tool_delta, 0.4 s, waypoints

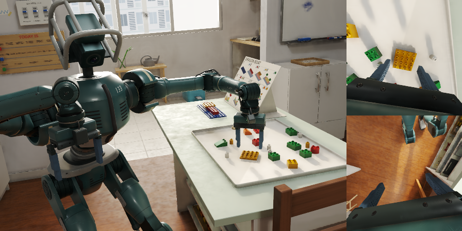R -275 376 776, 0 100 0, 72 0 70, 110. L 258 505 1142, 0 100 0, -93 0 38, 72. Base. Camera 558, -2 31 95, 100 7 0

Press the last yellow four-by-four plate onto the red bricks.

R500500500 L500500512500500500500 B500500500
